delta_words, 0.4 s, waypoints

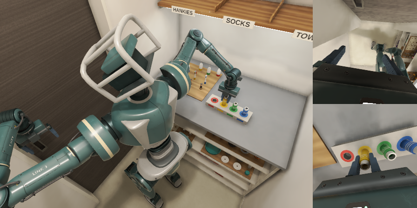R 371 863 731, 0 100 0, 77 0 -64, 26. L -592 692 382, 0 100 0, 72 0 70, 110. Base. Camera 943, -7 76 64, 100 9 0

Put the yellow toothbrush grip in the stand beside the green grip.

R down 8 close 8 L right 0 B500500500
